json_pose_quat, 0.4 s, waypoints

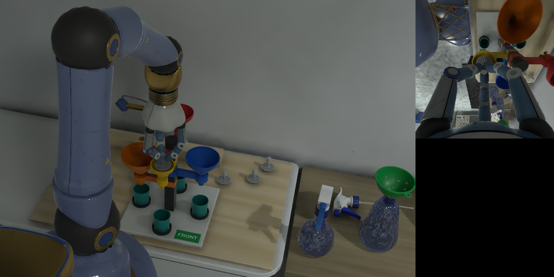R 373 -44 253, 1 0 -100, 87 -49 1, 7, tips 0 -13 146, 10 5 146, -10 5 146. Base. Camera -650 -339 1140, 77 15 -62, 23 -97 5
{"arm": {"position": [0.373, -0.044, 0.253], "rotation": [0.003, 0.863, 0.505, 0.002], "gripper": 0.007, "thumb": [0.000, -0.013, 0.146], "index": [0.010, 0.005, 0.146], "middle": [-0.010, 0.005, 0.146]}, "base": [0.000, 0.000, 0.000]}

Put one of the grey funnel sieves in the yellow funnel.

{"arm": {"position": [0.373, -0.044, 0.238], "rotation": [0.001, 0.865, 0.501, 0.000], "gripper": 0.000, "thumb": [0.000, -0.005, 0.142], "index": [-0.001, -0.001, 0.140], "middle": [0.001, -0.002, 0.140]}}
